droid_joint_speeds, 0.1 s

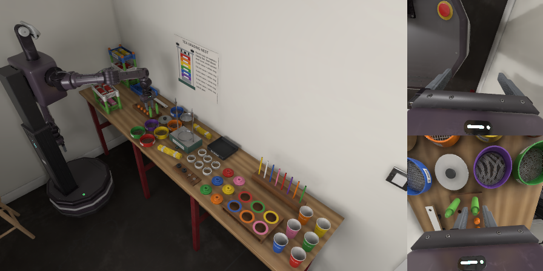R joints 102 56 -126 73 -67 14 28, 523 -444 889, 0 0 -100, -98 17 0, 34. L joints 7 20 -119 29 3 -8 116, 74 293 394, 0 0 -100, 0 100 0, 110. Torso joints 748. Base. Camera -591 -1790 2101, 60 45 -66, 60 -80 0

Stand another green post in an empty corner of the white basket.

[-0.25, -0.01, 0.15, -0.11, 0.08, -0.07, -0.05, 0.69, -0.01, -0.01, 0.00, -0.03, 0.00, 0.01, 0.00, 0.00, 0.002, 0.000, 0.000, 0.00]
